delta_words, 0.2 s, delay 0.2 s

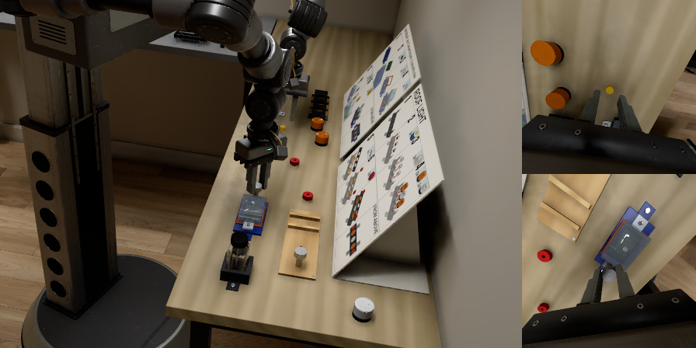R 58 717 1063, 0 100 0, -78 0 -63, 24. L 135 726 1443, 1 100 0, -99 1 14, 32. Base. Camera 773, 5 54 84, 100 -9 0

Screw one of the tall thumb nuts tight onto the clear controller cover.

R right 0 cw 23 close 3 L right 0 tipaway 0 B500500500
